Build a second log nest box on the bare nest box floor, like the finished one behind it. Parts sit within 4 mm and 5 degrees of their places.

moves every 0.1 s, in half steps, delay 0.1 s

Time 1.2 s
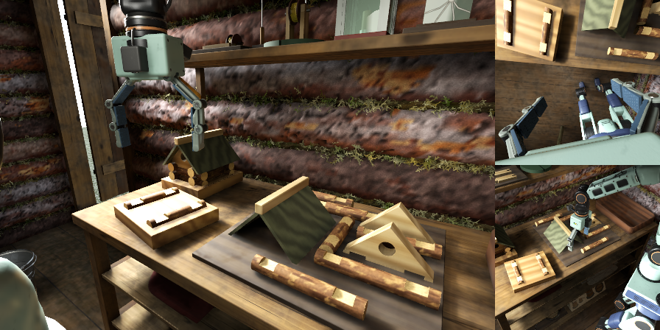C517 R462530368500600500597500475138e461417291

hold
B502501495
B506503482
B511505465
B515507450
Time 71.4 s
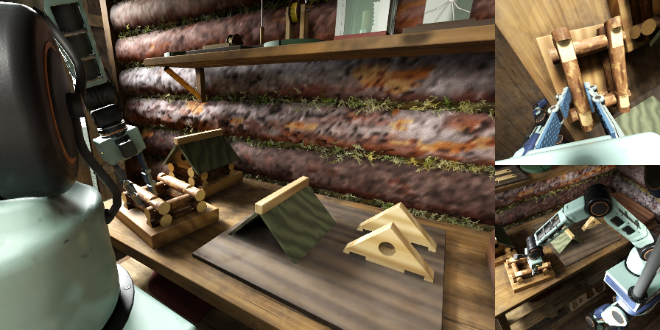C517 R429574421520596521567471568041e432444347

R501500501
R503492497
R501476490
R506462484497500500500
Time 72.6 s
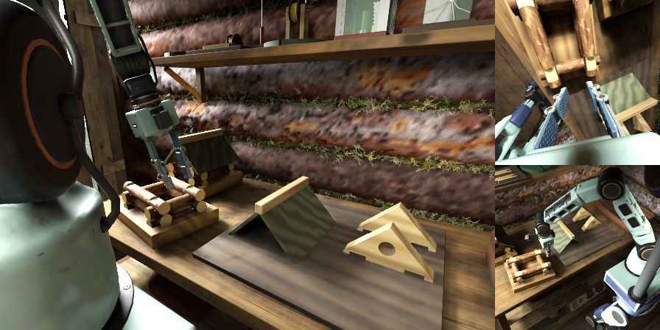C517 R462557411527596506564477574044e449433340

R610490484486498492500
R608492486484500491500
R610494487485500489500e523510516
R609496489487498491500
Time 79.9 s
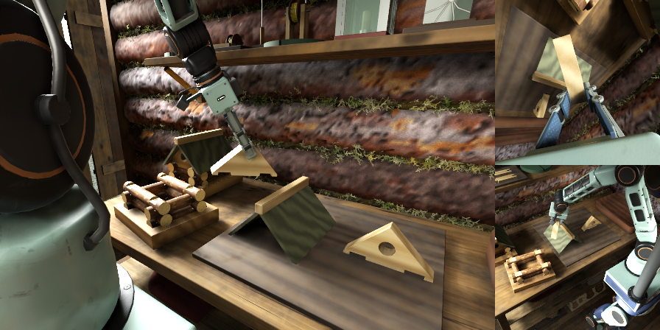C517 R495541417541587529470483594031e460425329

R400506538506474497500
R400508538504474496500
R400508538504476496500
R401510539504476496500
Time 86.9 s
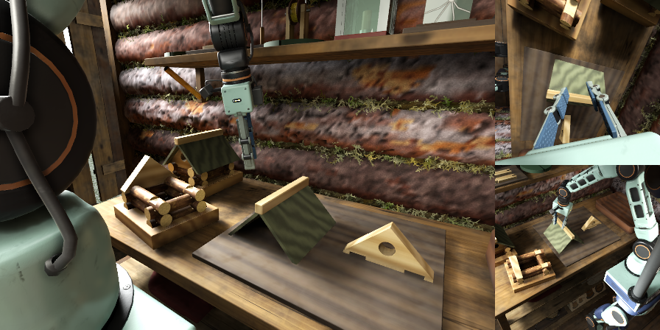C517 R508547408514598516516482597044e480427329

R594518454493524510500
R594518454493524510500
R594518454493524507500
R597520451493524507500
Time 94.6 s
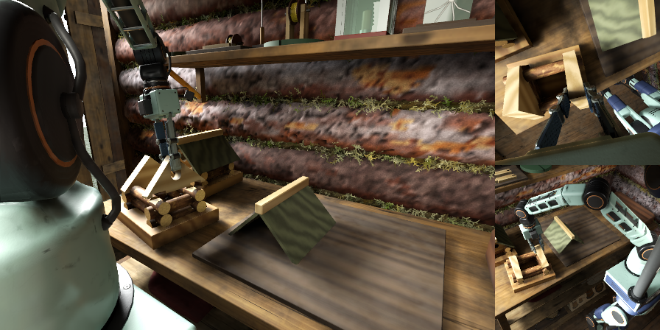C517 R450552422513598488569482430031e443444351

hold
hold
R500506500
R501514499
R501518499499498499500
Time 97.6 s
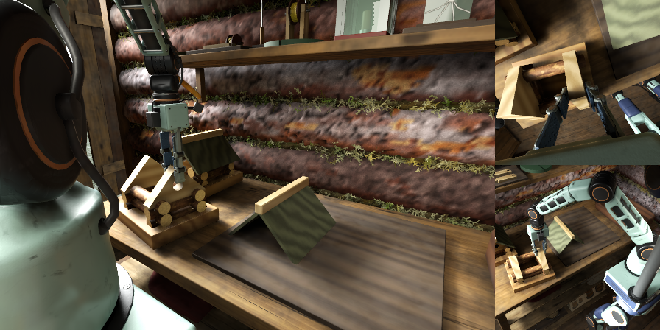C517 R452558420501600500571499430038e449439347

R509458508
R515442511
R526434513
R541434511503498500500
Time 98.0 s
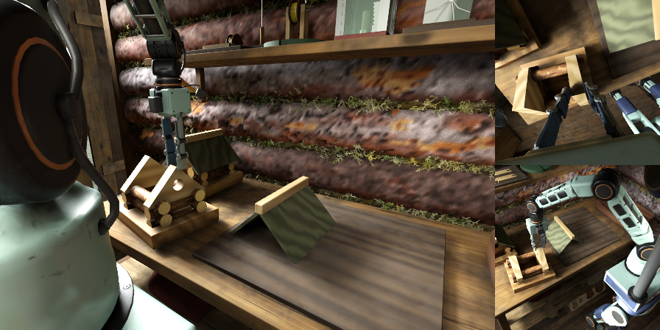C517 R457545423501600501571500430038e451436344

R561448505504498498500
R583468495504496498500
R600492486504494496500
R603510480504496496500
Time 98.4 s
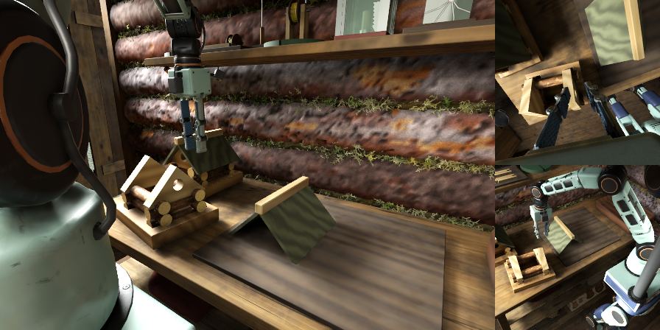C517 R473539422503600504573500432038e458432340

R602518478504496496500e528494493
R601524479504494496500
R601528476504494496500
R601532476504496496500
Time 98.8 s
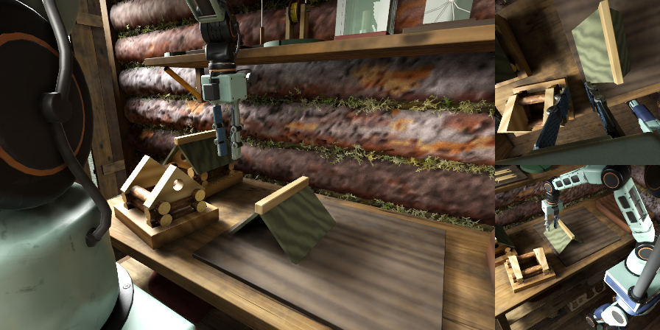C517 R495544416505600507576500435038e465432339

R600534478504496496500
R593536479504496496500
R580536481
R569534485501498496500
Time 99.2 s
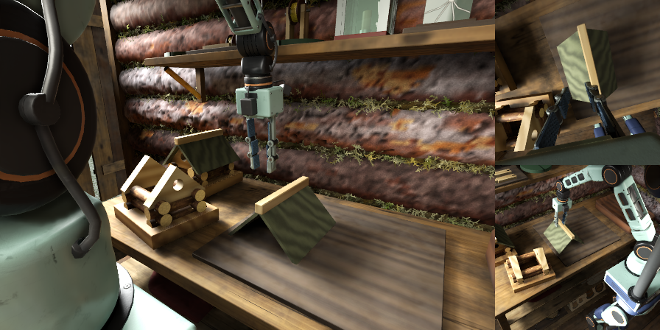C517 R515552412507599509578500437038e474434341

R552530488
R534526493
R518520498
R510514501
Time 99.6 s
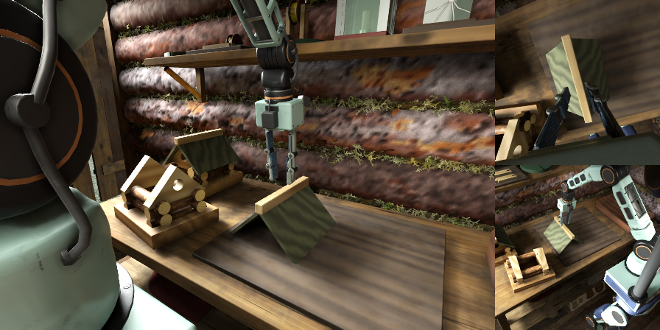C517 R523558410508599510578499438038e479437343

R504506501
R500502500
hold
hold
hold
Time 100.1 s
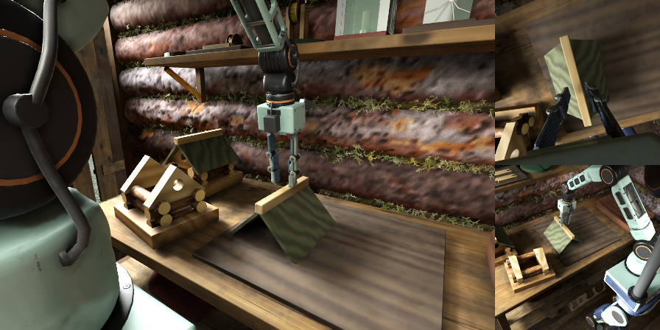C517 R524559410509599510578499437038e479437344

R501506501500500500496
R500510503
R499514504
R499514504
R502520504
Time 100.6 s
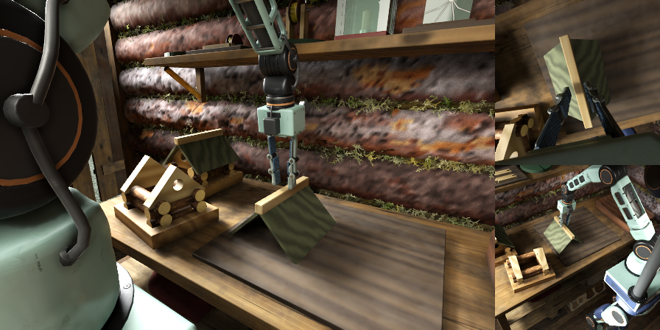C517 R524561410509599510578499437034e479439345

R503526503
R503528503
R501522501
R501514501
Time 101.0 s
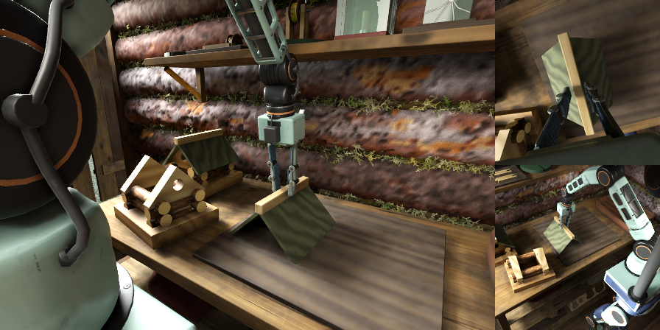C517 R524566411509599509578499437034e481442348

R500508500
hold
hold
hold
R500500500500502500466
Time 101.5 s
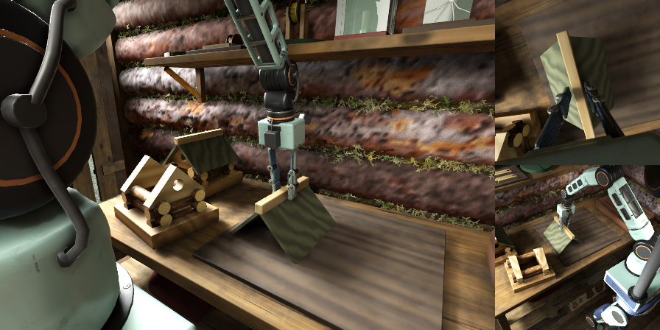C517 R525568411509599510578499437034e481442348

hold
hold
hold
hold
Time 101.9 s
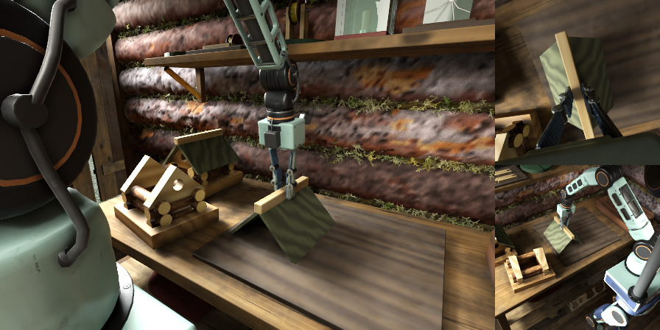C517 R525568411509599510577499437022e481442348

hold
R497492500
R494478500
R489456500500498500500
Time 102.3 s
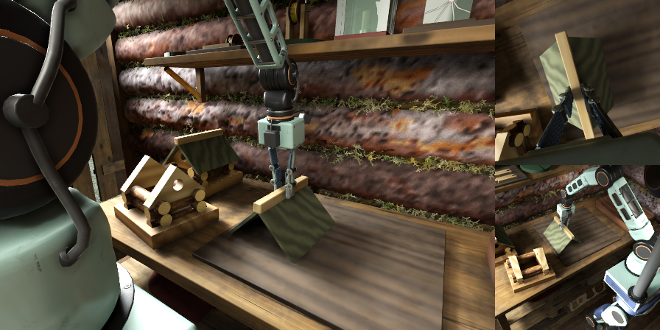C517 R524566411509599509577499437021e480441347

R482438499500494500500
R467424497501486501500
R452418496500474503500
R439420495500466503500
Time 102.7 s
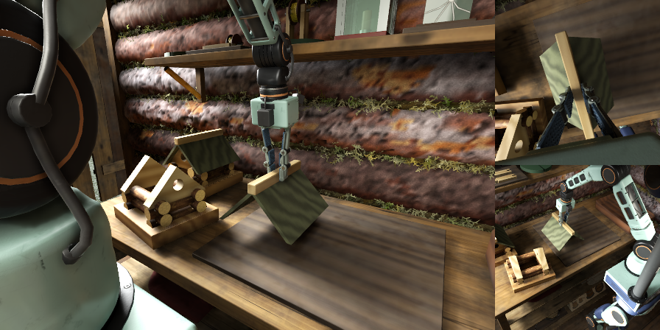C517 R517551411507599511584500446021e476433339

R435424497500464503500
R435430497500464503500
R436436495500464503500
R435442494502464504500
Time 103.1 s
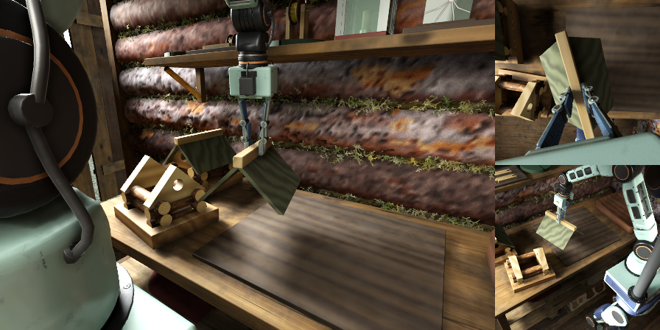C517 R502536410502599512596502471021e472426329

R435444494502464504500
R433448493501464501500
R432456494501464501500
R429462494501462501500
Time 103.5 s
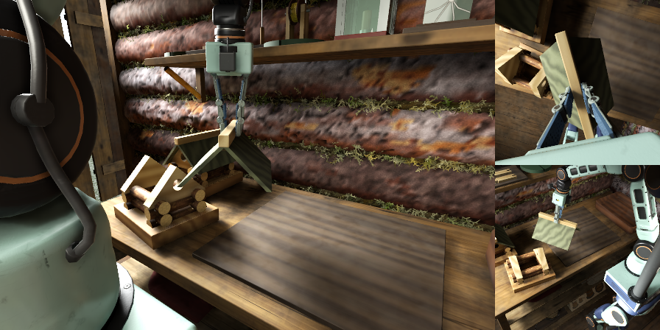C517 R488525409497599513600503499021e469422321

R430466493500462500500
R429472491501464499500
R426476492501464499500
R426482492501464499500
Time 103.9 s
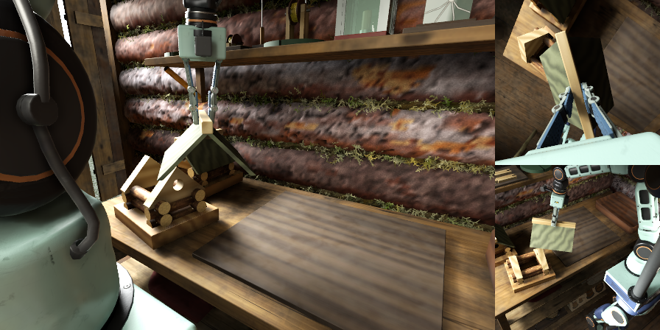C517 R472518407494599512596502528021e465420317

R423488492501464499500
R419492490500464500500
R415496489499464499500
R410498491500464497500
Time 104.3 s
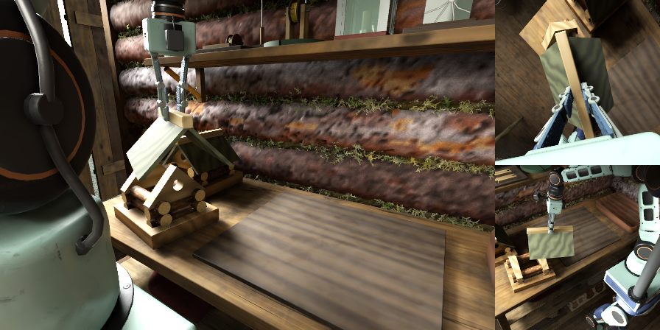C517 R454517406492599510585501553021e462419315

R408502491501466499500
R412502492500472500500
R422504496500482500500
R438504502500490500500
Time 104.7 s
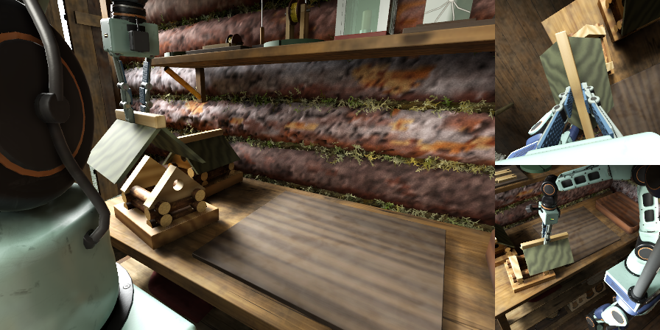C517 R435518404492599509572500569021e459420317

R455502507
R471500508
R486500506
R494498503
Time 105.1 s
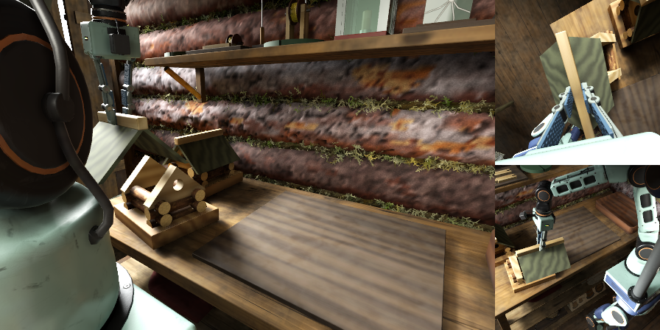C517 R428518406492599509571500571021e457421320

R499496501
hold
hold
hold
R503500511
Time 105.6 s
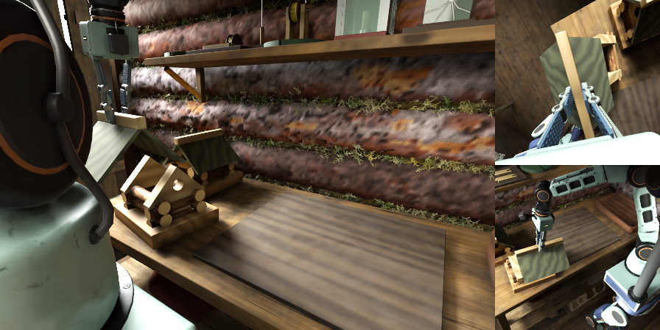C517 R428518406492599509571500570021e457421320

R504502525
R507508539
R513516550e495520541
R521532560
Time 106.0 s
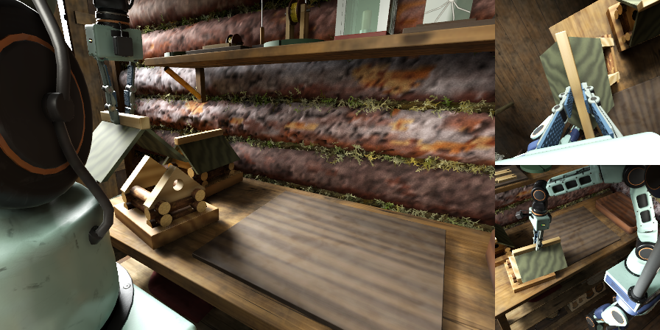C517 R429520413492599508571500570021e457424327

R522548564503500500500
R527560563
R529564557
R527562547
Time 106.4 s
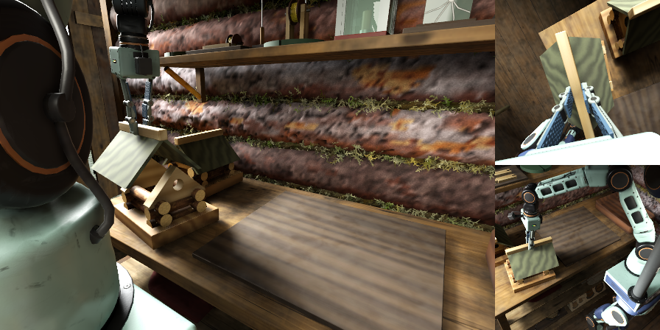C517 R434531426492599509571499571021e457433341

R523556537
R515546525
R509536514
R504528504
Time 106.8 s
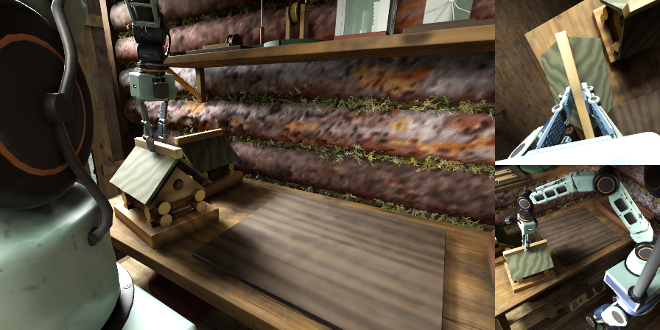C517 R439543433492599509571499571021e459439348

R503522500
R501512499
R500506500
R500504500
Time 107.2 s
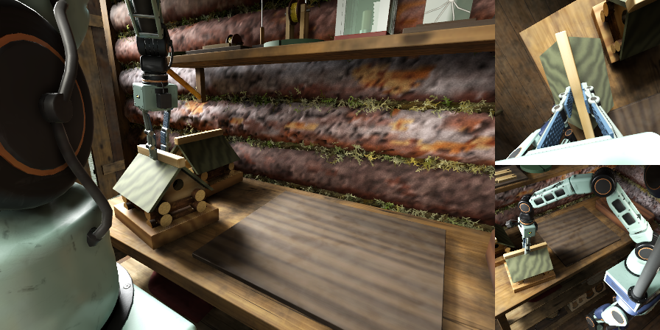C517 R439547434492599509571499571021e459440349

hold
hold
hold
R501504501500500500539
hold
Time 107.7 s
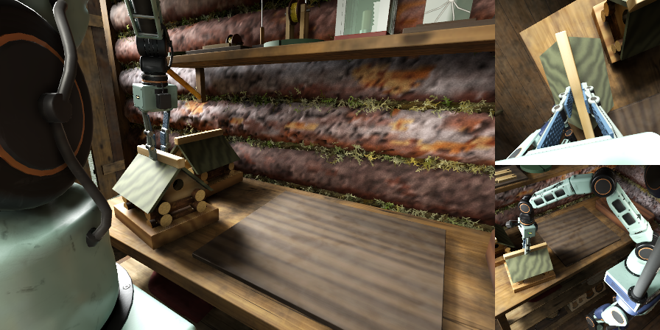C517 R439547434492599509571499571022e459440349

hold
hold
hold
hold
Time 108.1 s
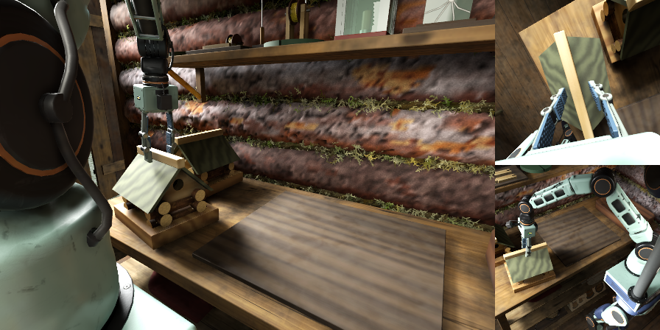C517 R439548434492599509571499571061e459440349

hold
hold
R501490499
R504476496
R508458486
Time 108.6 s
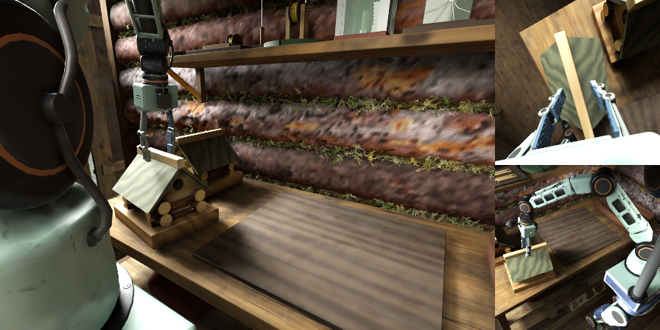C517 R439546433492599509571499571061e459439348

R510444471
R512436451
R511438432
R510444425
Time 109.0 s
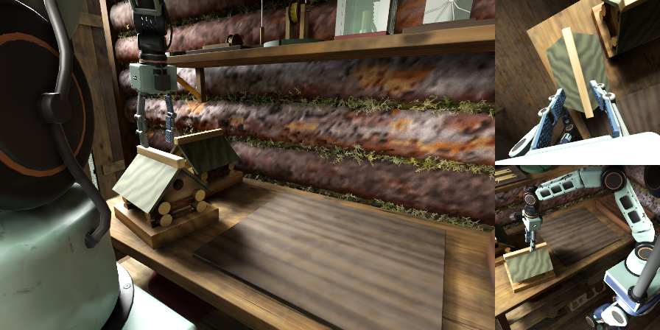C517 R442533423492599510571499570061e461429336

R507456430
R505468442
R504480455
R506488470
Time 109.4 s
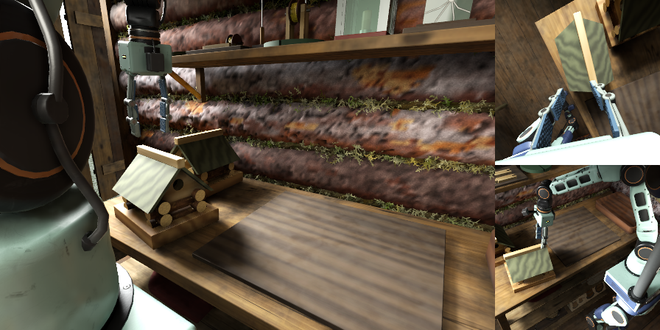C517 R443525410492599510571499570061e461422323

R504494484
R501498493
hold
R501500499
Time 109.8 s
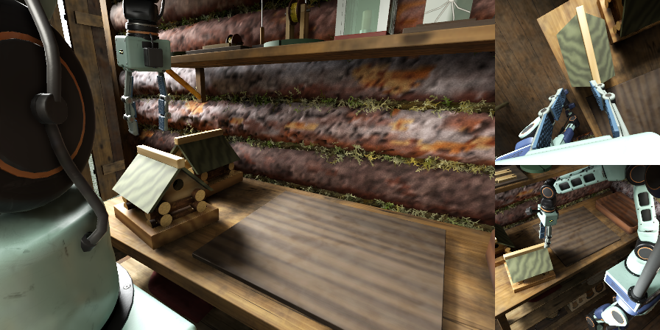C517 R444524408492599510571499570061e461421321

hold
R500500500
hold
hold
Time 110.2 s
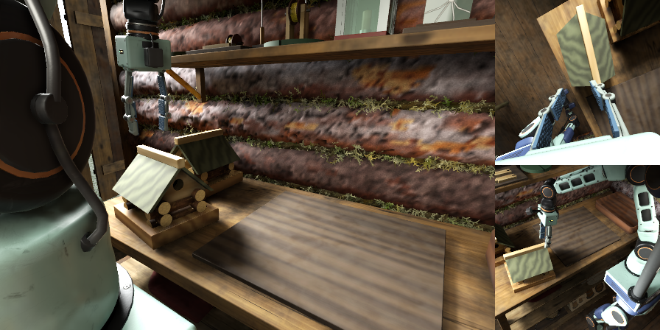C517 R444524408492599509571499570061e461421321

hold
hold
hold
hold
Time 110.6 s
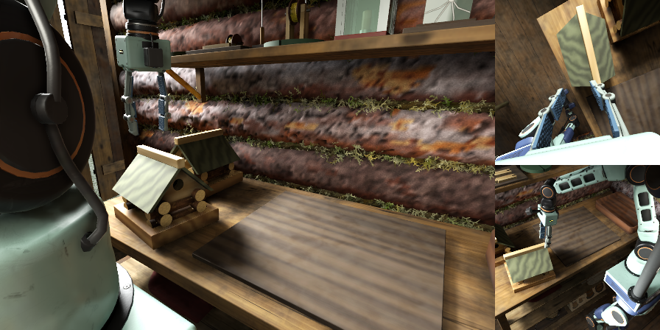C517 R444524408492599509571499570061e461421321

hold
hold
hold
hold
